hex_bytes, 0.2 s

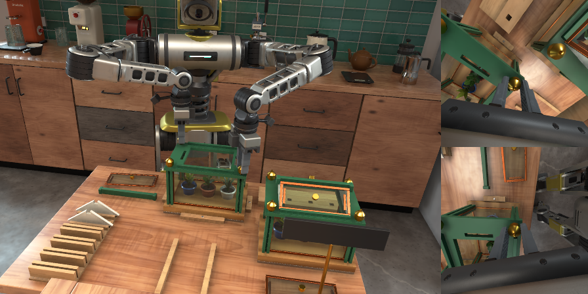R -108 544 1112, 0 100 0, -14 0 99, 24. L 90 544 935, 0 100 0, 33 0 -95, 24. Base. Camera 735, 2 46 89, 100 -5 0

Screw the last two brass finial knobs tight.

8067F57FC800806BC6FFE8008008007FF800BC5FEE800800800
